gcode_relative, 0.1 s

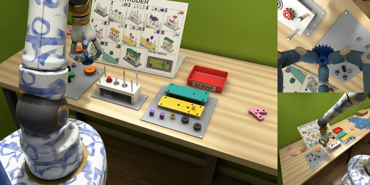R 480 112 125, 2 1 -100, -3 100 1, 17, tips 0 -18 132, 14 8 132, -14 7 132. Base. Camera -343 -363 694, 75 25 -62, 31 -95 -1

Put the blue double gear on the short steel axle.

G91 G1 X-4.2 Y-19.6 Z6.4 A0.1 B-0.2 C3.5 S2.6
